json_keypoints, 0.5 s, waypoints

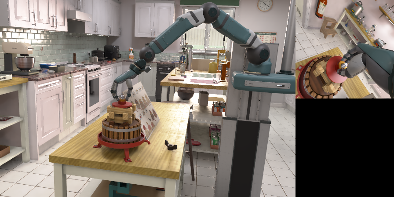R 367 -624 263, 2 0 -100, 40 -92 1, 28, tips 15 24 124, 22 66 125, 4 67 125. Base. Camera 1544 -230 531, -95 -22 -21, -23 97 4
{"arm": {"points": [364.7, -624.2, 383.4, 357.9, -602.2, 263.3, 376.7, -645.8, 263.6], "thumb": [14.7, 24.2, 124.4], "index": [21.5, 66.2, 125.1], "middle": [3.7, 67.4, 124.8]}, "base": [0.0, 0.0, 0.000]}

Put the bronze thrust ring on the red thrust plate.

{"arm": {"points": [365.3, -624.5, 382.6, 353.8, -592.2, 262.5, 381.1, -655.7, 262.7], "thumb": [14.7, 14.9, 124.4], "index": [20.7, 77.7, 125.2], "middle": [3.6, 78.7, 124.9]}, "base": [-0.3, 0.0, 0.000]}
